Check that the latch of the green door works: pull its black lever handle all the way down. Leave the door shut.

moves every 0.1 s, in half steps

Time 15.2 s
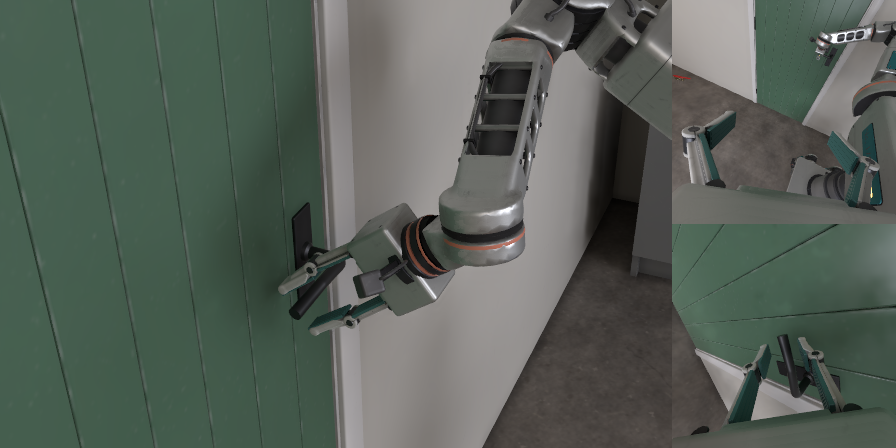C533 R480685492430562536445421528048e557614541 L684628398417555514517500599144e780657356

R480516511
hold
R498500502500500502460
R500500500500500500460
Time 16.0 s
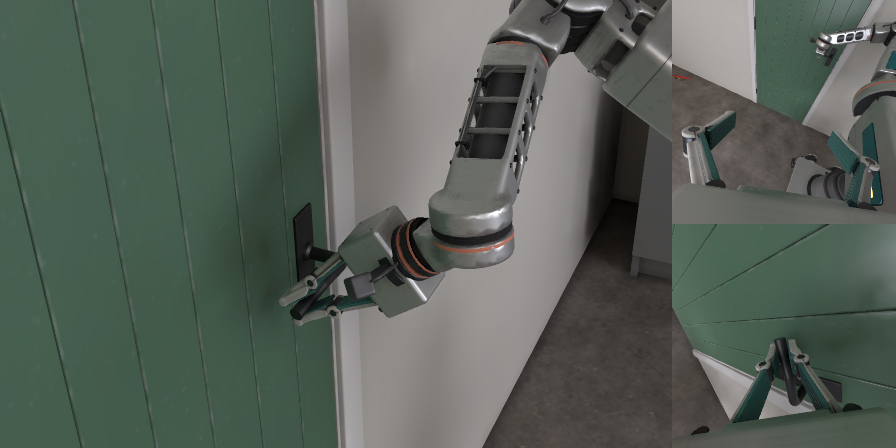C533 R478686493429561535445421527015e557615542 L684628398418555514517500599144e780657356

hold
hold
R502514500509502495500
R502522502520502491500
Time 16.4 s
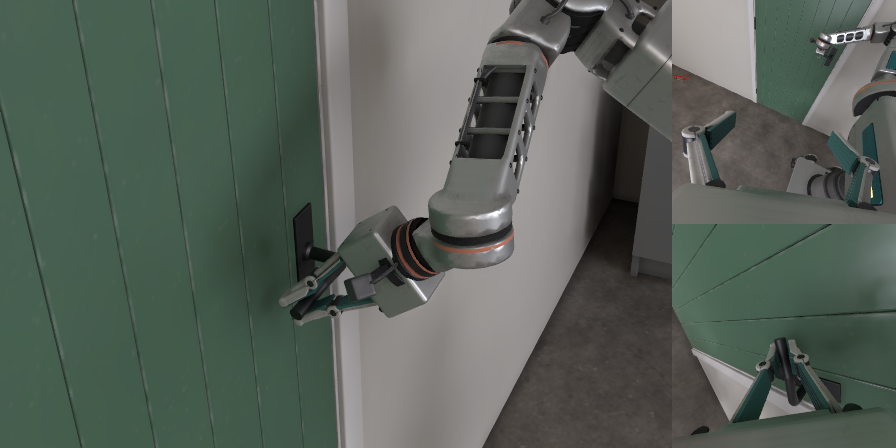C533 R478686493430561536444421525014e557615541 L684628398417555514517500599144e780657356

R501534504531502485500
R503542507540504480500
R502546510544504478500
R504546513544504478500
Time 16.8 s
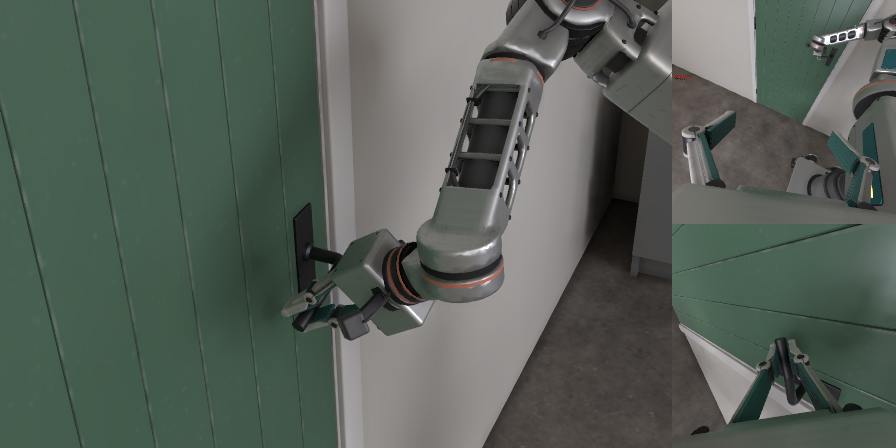C533 R478690494435560547437423512014e554613531 L684628397417555514517500599144e780657356

R504546515546502477500
R505546519546502477500
R507546521546502477500
R506544523546502477500
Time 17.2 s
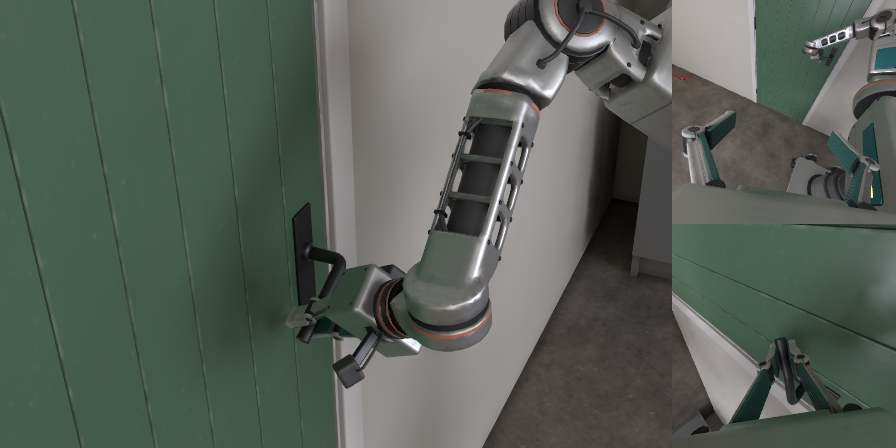C533 R479695496442553562428431492014e552613517 L684628397417555514517500599144e780657356

R508542526546502477500
R510540528546502477500
R510536528542502478500
R508532526535502481500
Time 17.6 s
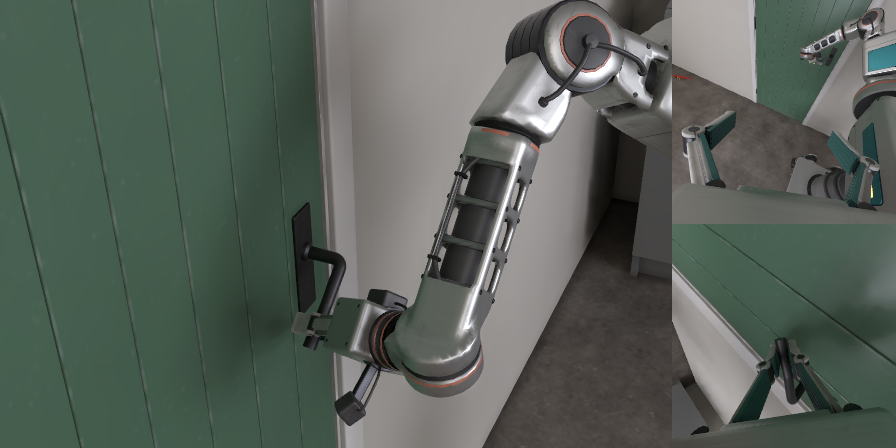C533 R481700499448544573421442478014e550614504 L684628397417555514517500599144e780657356

R505524521525502486500e491522464
R503520517
hold
hold
